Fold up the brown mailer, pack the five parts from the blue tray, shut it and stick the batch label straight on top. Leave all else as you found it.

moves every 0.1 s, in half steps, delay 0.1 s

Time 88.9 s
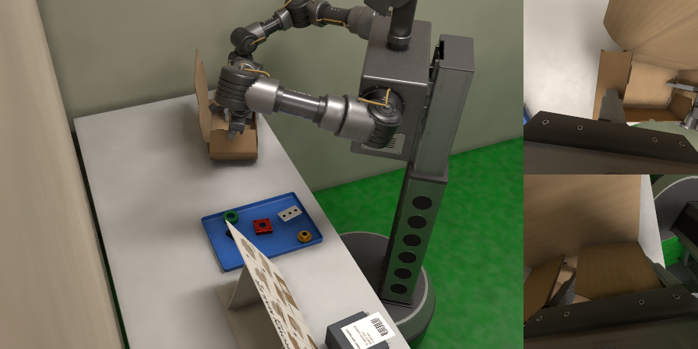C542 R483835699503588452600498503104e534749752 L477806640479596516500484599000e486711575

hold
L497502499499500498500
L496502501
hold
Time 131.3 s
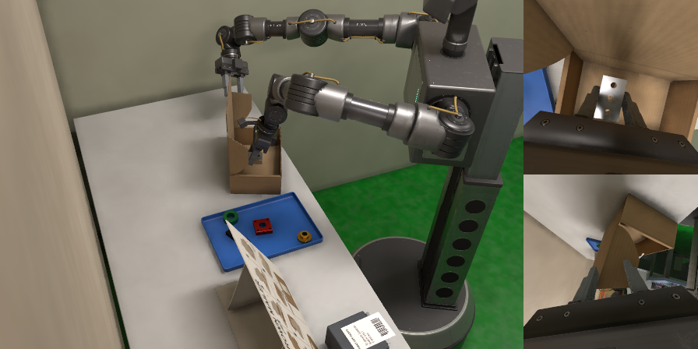C542 R478790673510556418579545541045e544741703 L491820624463593500500500600040e531719575

L481574498e497570505
Re500500500 L491554498e500550508
L496542499500500502514e500544502
L498524500500500502511
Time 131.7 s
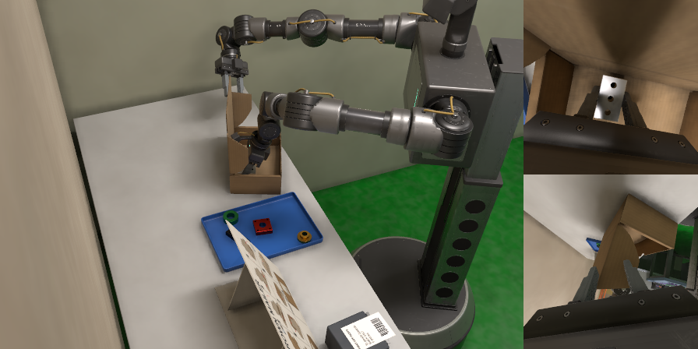C542 R478790673510556418579545541045e544741703 L487833623463593500500500600040e530733576

hold
L500500500500500500500
hold
hold
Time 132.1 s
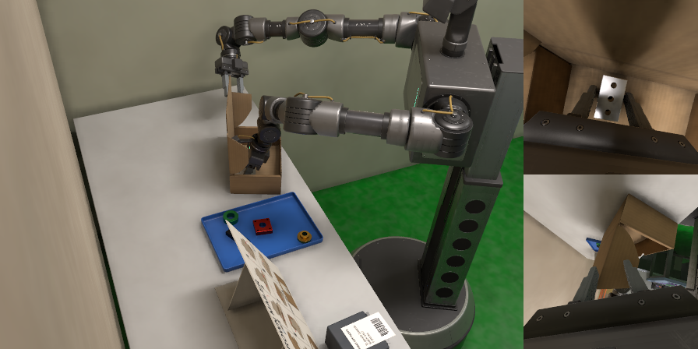C542 R478791673510556418579545541045e544741703 L487835623462593500500500600051e530736576

hold
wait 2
L506462501
L516422500
L537390500
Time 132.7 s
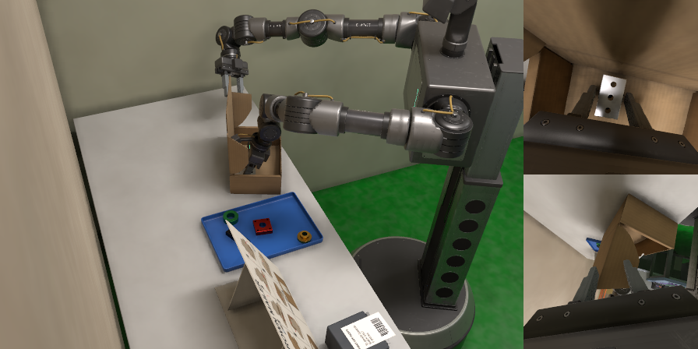C542 R478791673510556418579545541045e544741703 L488832624462593500500500600051e530735576

L559388491500500500540
L572402465500500498540
L573424432499500496540
L563456397499498494540e501448403
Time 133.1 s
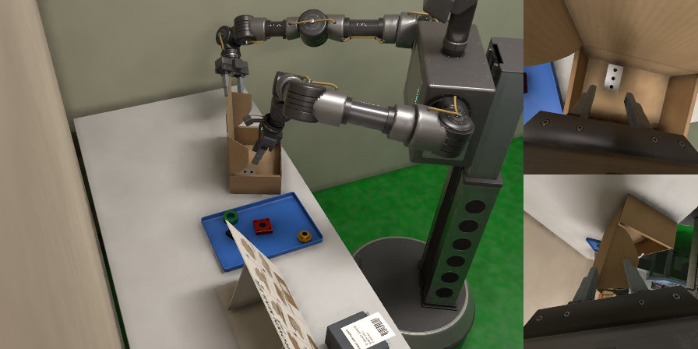C542 R478790673510556418579545541045e544741703 L498812620462593500500500600059e530720569

L552480377499498494527e503464387
L537502364499494494500e505484380
L522512364500488492500e509502379
L507520361500482492500e515510378
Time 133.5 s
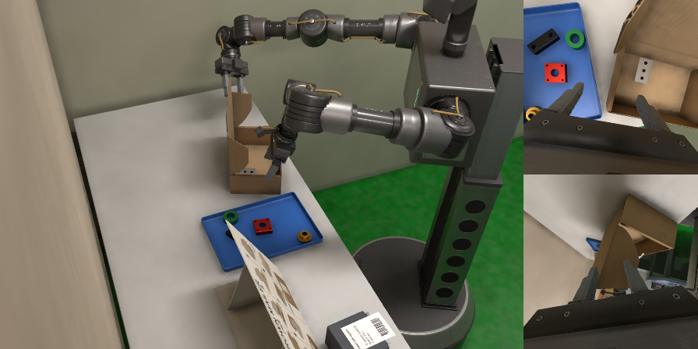C542 R478790673510556418579545541045e544741703 L507808598465594500498500600093e530712549

L495524362500476492500e520516383
L487528363501474494500e526518389
L488526374501476494500
L491518416499484496500
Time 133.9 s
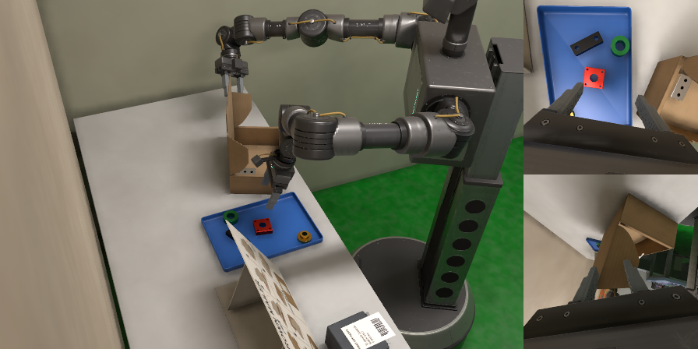C542 R478791673510556418579545541045e544741703 L506813572470595495483499599093e534715526

L497506462
hold
hold
hold
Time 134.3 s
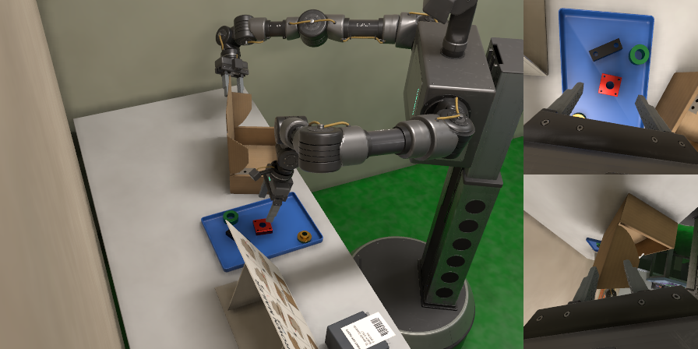C542 R478790673510556418579545541045e544741703 L506814564471596494478500598093e537716518

hold
L489536498500500500481
L481572498
L483590498
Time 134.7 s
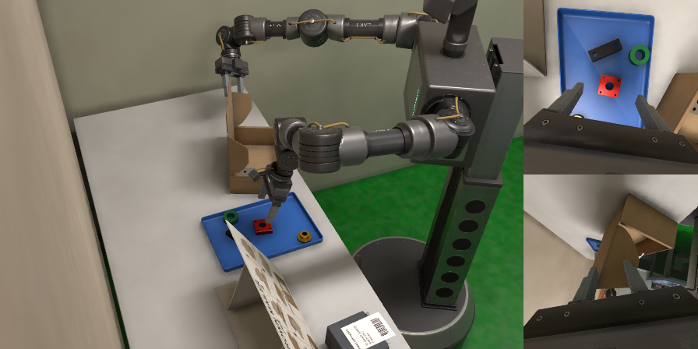C542 R478790673510556418579545541045e544741703 L505818564471596493478500598093e537717518

L489582498500498500500
L496566499
L500550500
L502528500
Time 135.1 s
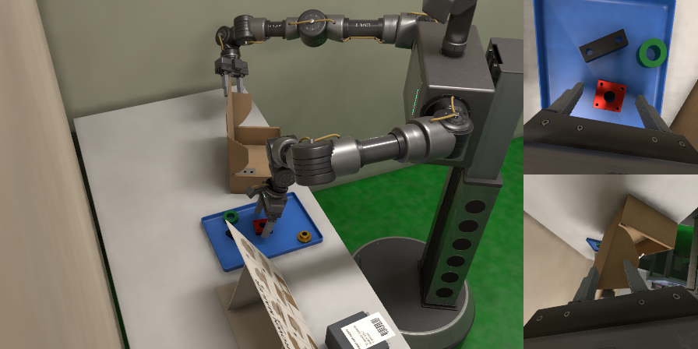C542 R478791673510556418579545541045e544741703 L503833564472596493477500597089e534729520

hold
L500502500
L500500500500500500460
L500500500500500500460
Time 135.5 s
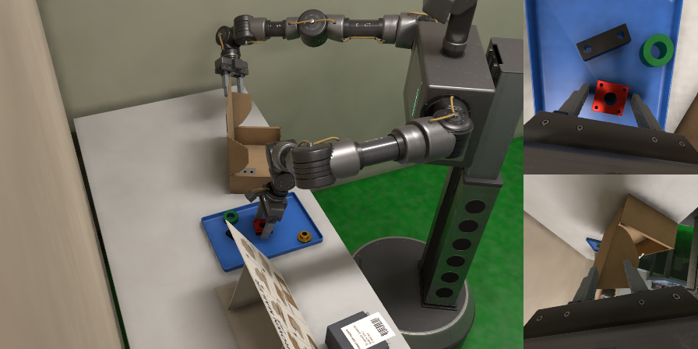C542 R478791673510556418579545541045e544741703 L503835564472596493477500597067e534732521

L500500500500500500460
L500500500500500500490
L500500500500500500490
L500500500500500500490
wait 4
L501456504e502462500
L503416514500502500500e504434499
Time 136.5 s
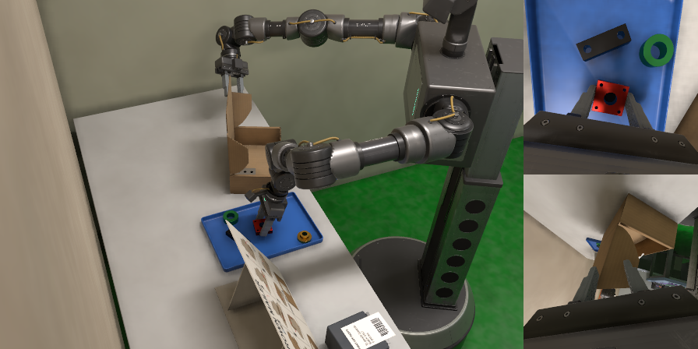C542 R478791673510556418579545541045e544741703 L503835564472596493477500597052e534732521

L509392547500510502500e498418525
L520402586499518504500
L525420619499524506500
L526436633499524504500
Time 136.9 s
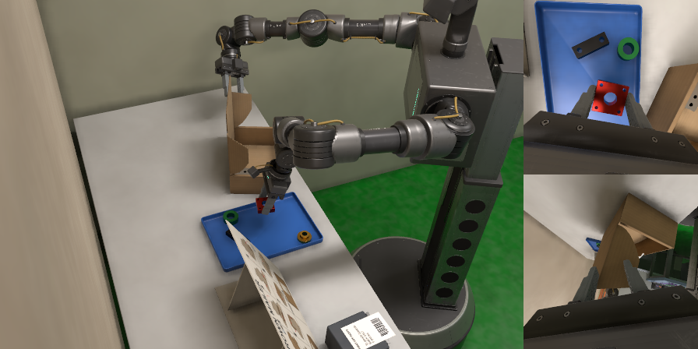C542 R478790673510556418579545541045e544741703 L505817574469595496485500599052e534720525

L526454640498522502500
L523462645500520500500e488474628
L515478646499512496500e493486633
L509490639501506494500e500496625
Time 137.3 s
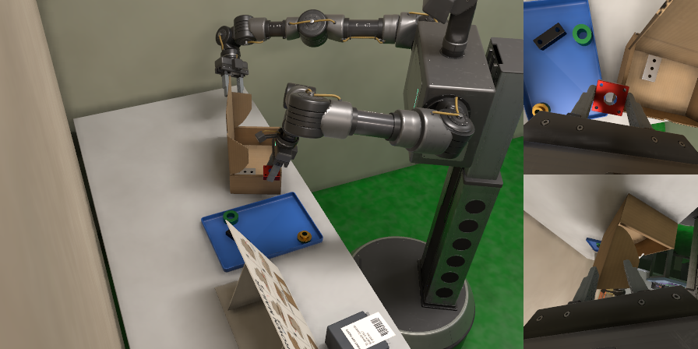C542 R478791673510556418579545541045e544741703 L509808601468595499499500600052e530713546

L505500595
L502500543502500498500
hold
L501498496502500500500
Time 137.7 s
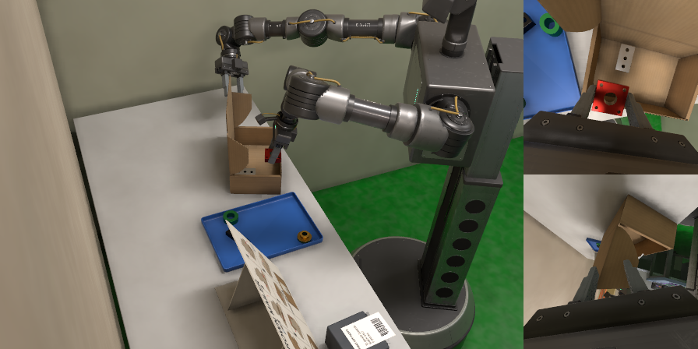C542 R478791674510556418579545541045e544741703 L510808617471596499500501600052e530713563

hold
hold
hold
L498498502
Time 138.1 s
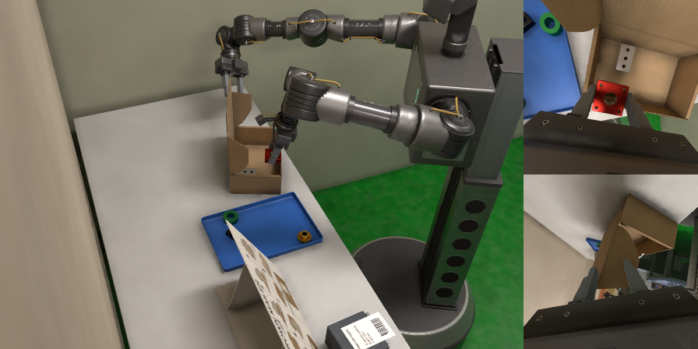C542 R478791673510556418579545541045e544741703 L510808616471596500500500600052e530713563

hold
hold
hold
hold
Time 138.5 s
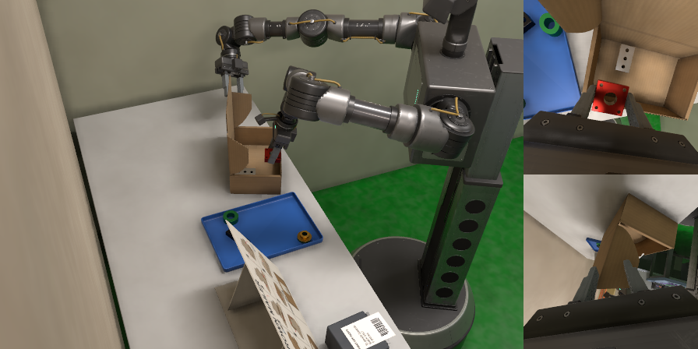C542 R478790673510556418579545541045e544741703 L510808617471596500500500600052e530713563

L490536500
L482574500
L478600501
L480598501
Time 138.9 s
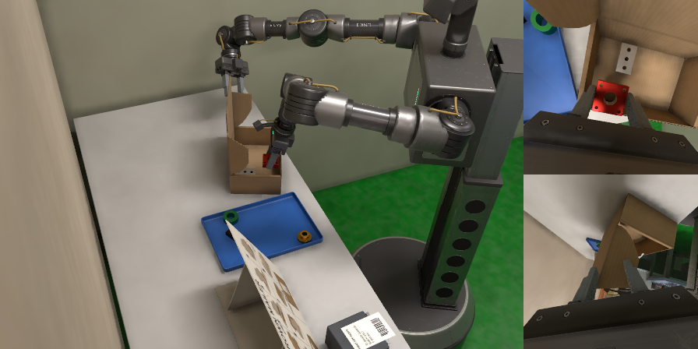C542 R478790673510556418579545541045e544741703 L508816617471596500500500600052e530718564

L486584501
L494566499
L496548501
L498538498500500500515
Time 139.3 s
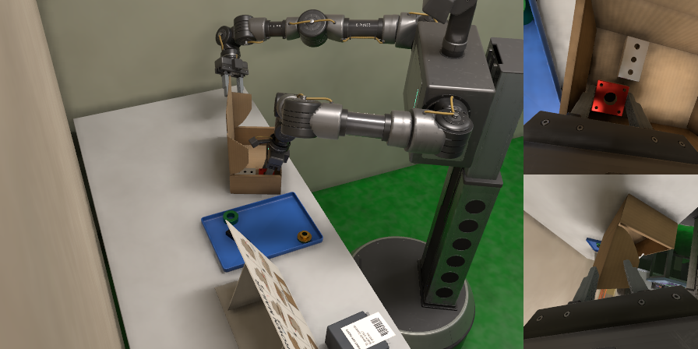C542 R478791673510556418579545541045e544741703 L505832617471596500500500600052e529731566

L498522500500500500511
hold
hold
hold
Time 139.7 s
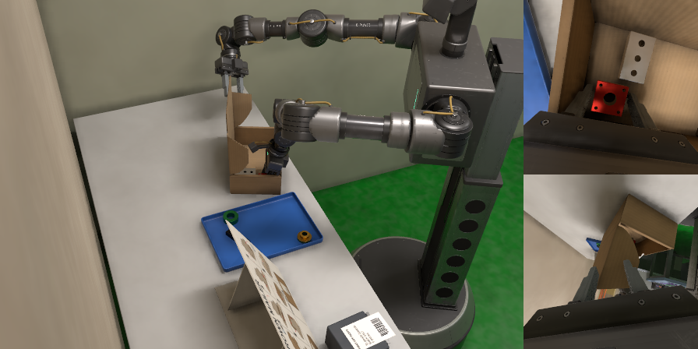C542 R478791673510556418579545541045e544741703 L505836617471596500500500600063e529735567

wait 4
L502498498
hold
hold
hold
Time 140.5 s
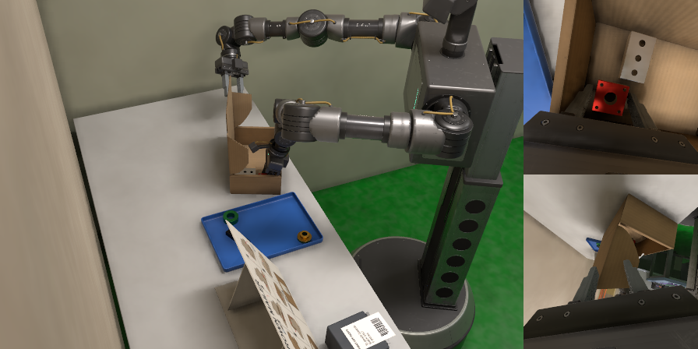C542 R478791673510556418579545541045e544741703 L505835617471596500500500600063e529735566

L506462499e500466498
L512420499e501436494
L518384498e503410487
L524378488e507408478
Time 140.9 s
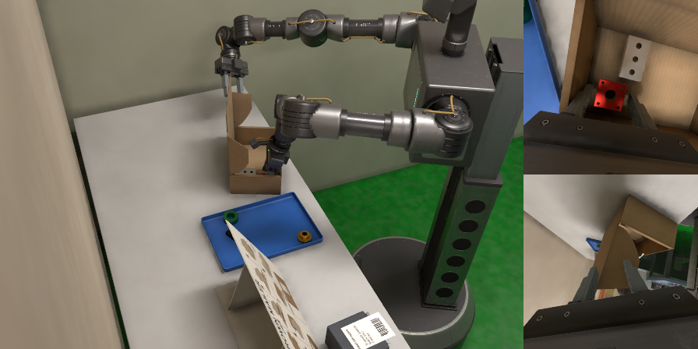C542 R478791673510556418579545541045e544741703 L506829617471596500500500600063e529729566

L519396450499500504500e508416445
L511428411499502506500e508438410
L497466388499510506500
L486490384499520504527
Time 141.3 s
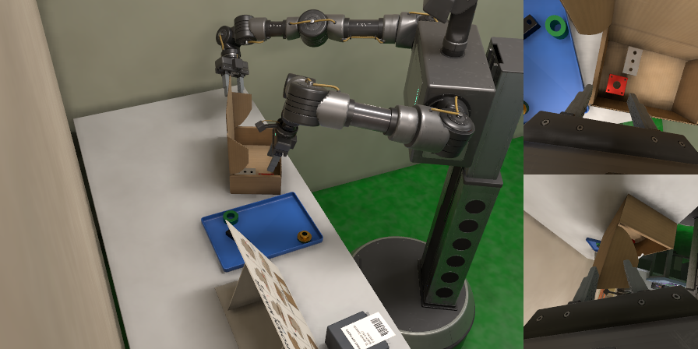C542 R478791673510556418579545541045e544741703 L509809609468595500501500600063e530714556

L478506396498536500500
L473510410500550498500
L468512421500560498500
L463512426500562498500
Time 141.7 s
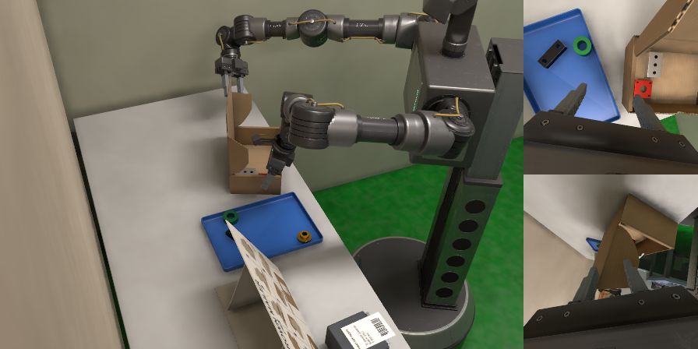C542 R478790673510556418579545541045e544741703 L506809589468594506521501598089e533713532

L454514433498562498500e530514415
L446514443497562497500e522510444
L433512456498562498500e510510473
L425512468500562498500e498510500
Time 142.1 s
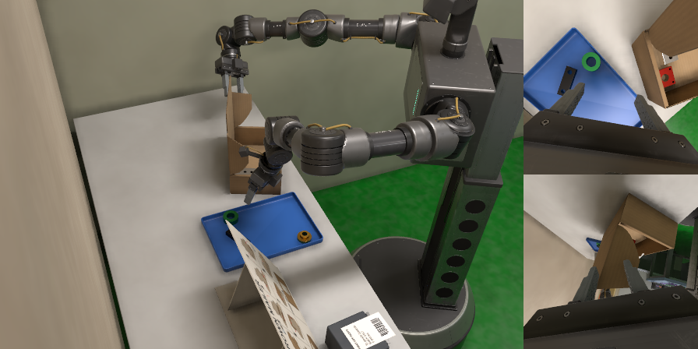C542 R478790673510556418579545541045e544741703 L498811576474595517558501581090e538717515

L417514478500562498500e486510528
L418514484500558498500e477520544
L445508492498538498500e483520533
L475502498500518500500e491512516
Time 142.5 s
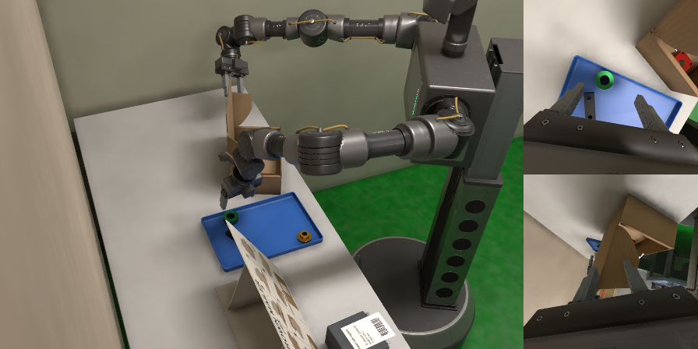C542 R478790673510556418579545541045e544741703 L483814571485596525585500552090e536719518

hold
hold
hold
L498536509498498500480
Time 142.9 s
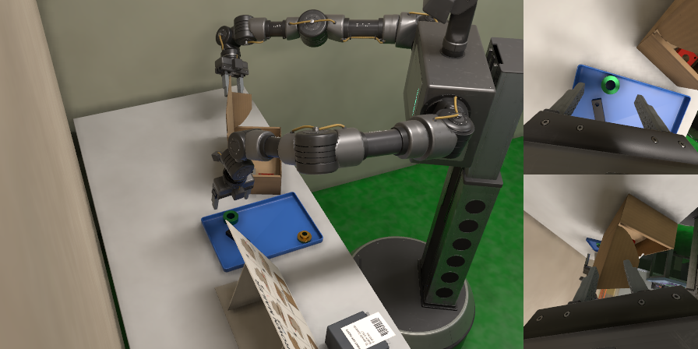C542 R478790673510556418579545541045e544741703 L479814571487596526589500545090e535720520

L495572515
L498592517
L496582511
L499564504500500502500
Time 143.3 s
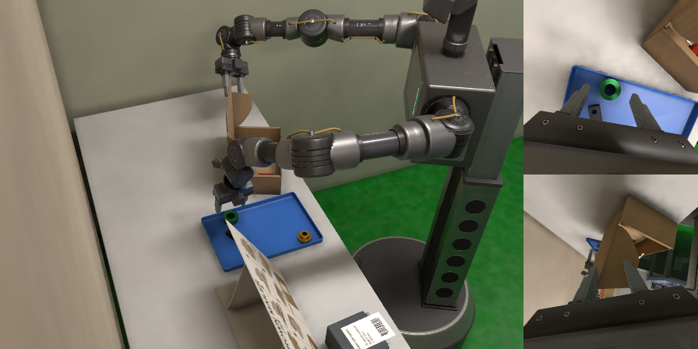C542 R478791673510556418579545541045e544741703 L479825573487596525589500546070e533727524

L500550500
L502528500
L500512500
hold
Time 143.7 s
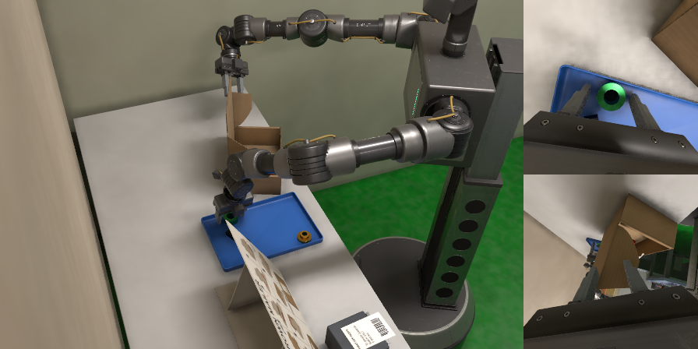C542 R478790673510556418579545541045e544741703 L479835573487596526589500546070e532735526

L500500500500500500460
L502498500500500500460
L500498500500500500460
L500498500500500500460
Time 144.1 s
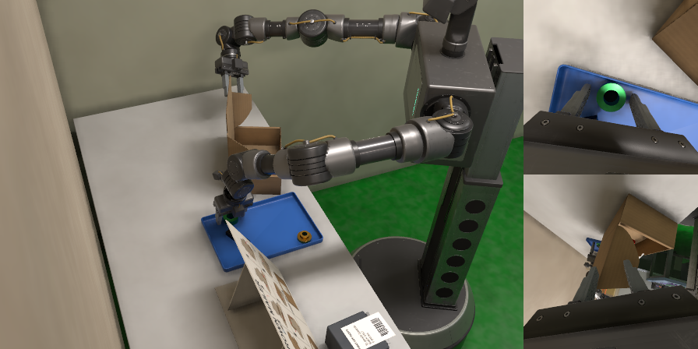C542 R478790673510556418579545541045e544741703 L479835573487596526589500546066e532735526

L500500500500500500460
L500500500500500500490
L500500500500500500490
L500500500500500500490
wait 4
L502462500
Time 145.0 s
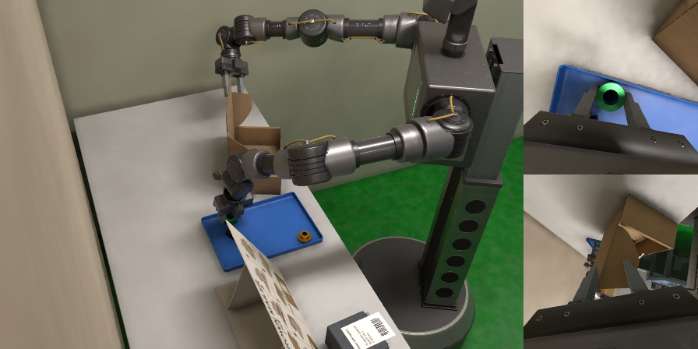C542 R478791673510556418579545541045e544741703 L479835573487596526589500546047e532735526

L506424501500498500500
L525402501500484502500
L552412503500468502500
L573432504502450502500
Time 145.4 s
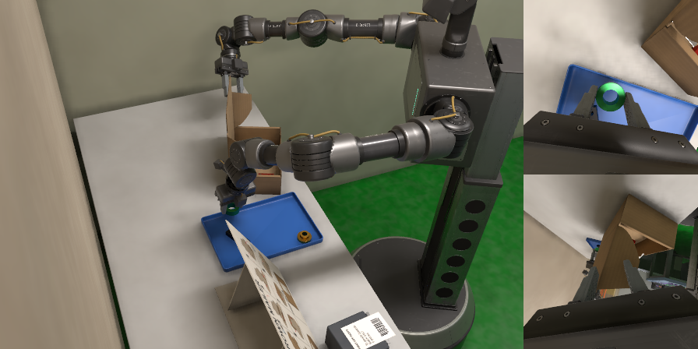C542 R478791673510556418579545541045e544741703 L481822573484596525586501551047e534727522

L580450508502440502500e523462458
L581462521502434502500
L574468536502434502500
L564474557502434502500
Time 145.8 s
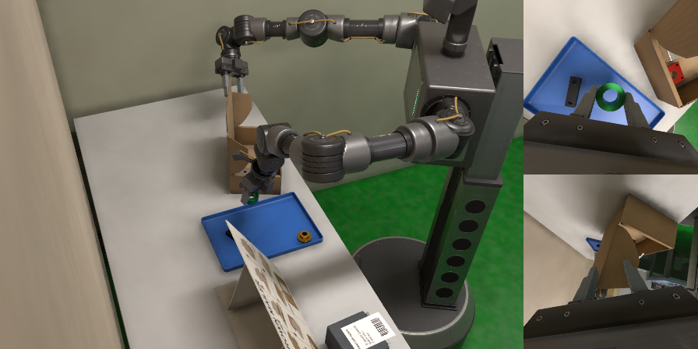C542 R478790673510556418579545541045e544741703 L496813576474595518560501580047e538720514

L555478570500434502500
L544484586500434502500
L536488596500436502500
L530490612502448502500e474484656
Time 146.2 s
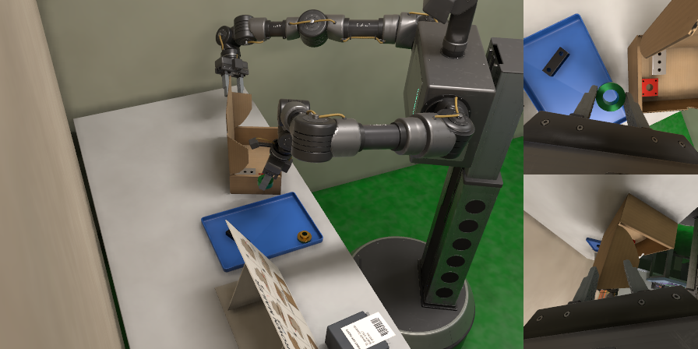C542 R478790673510556418579545541045e544741703 L506809589467594507521501598047e533716527

L525492626502464500500e485488657
L515494638500482498500
L509498646499492496500
L504502651501498496500
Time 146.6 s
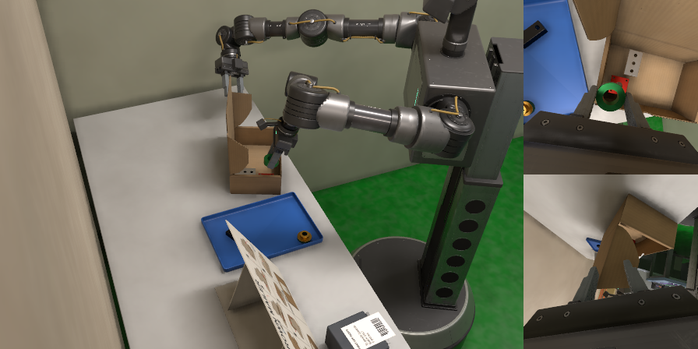C542 R478790673510556418579545541045e544741703 L509807613467594500500501600047e530714556

L504502651501500496500
L501500649
L503500641502502498500
L503500596
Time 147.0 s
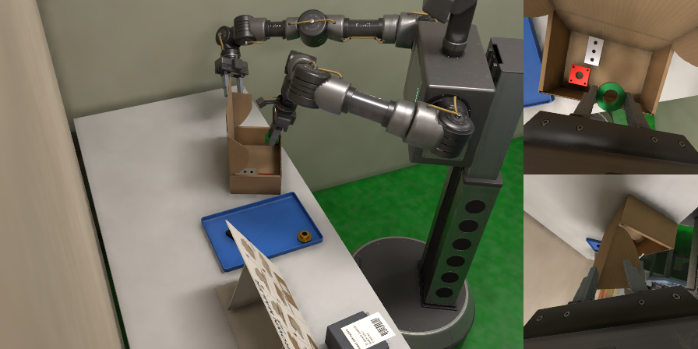C542 R478791673510556418579545541045e544741703 L510808642470595499499501600047e534718584

hold
L497498505
hold
hold
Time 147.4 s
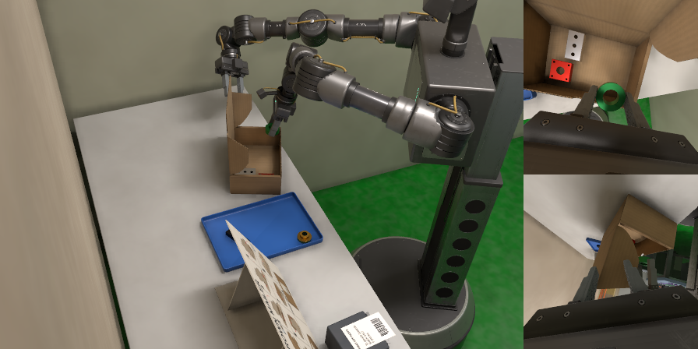C542 R478791673510556418579545541045e544741703 L510808650470595500500500600047e538720595

L490536500e500522508
L482574502e501546514
L480600501
L480598501
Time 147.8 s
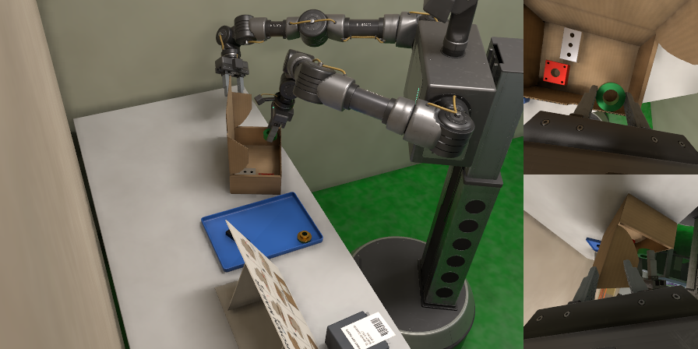C542 R478791673510556418579545541045e544741703 L508816651470596500500500600047e538723596

L485582499e502568510
L492566500e502564502
L496550499e502550500
L498538498500500500514e503536505
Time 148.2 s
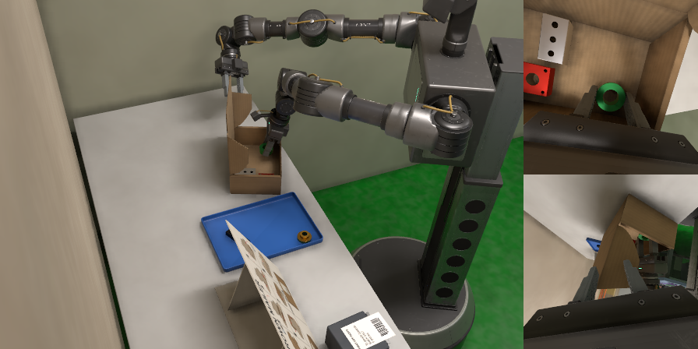C542 R478790673510556418579545541045e544741703 L505832651471596500500500600047e538736598

L500522500500500500511
hold
hold
L500500500
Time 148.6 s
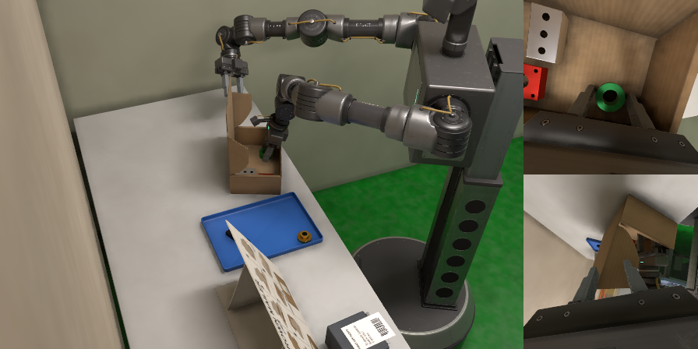C542 R478790673510556418579545541045e544741703 L505835651470596500500500600058e539741599

hold
hold
hold
L506460499
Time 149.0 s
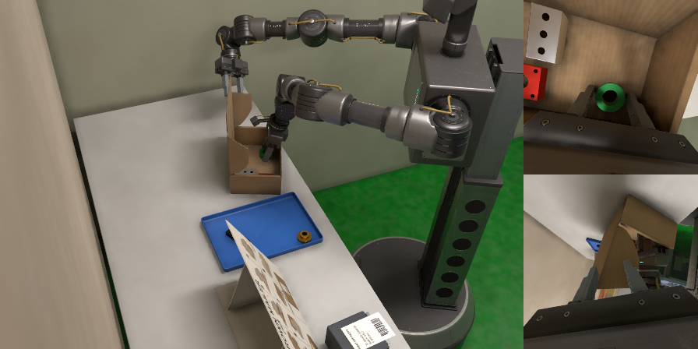C542 R478791673510556418579545541045e544741703 L505836651470596500500500600058e539741599

L514420499
L520382496
L525376484
L519394447e480410439
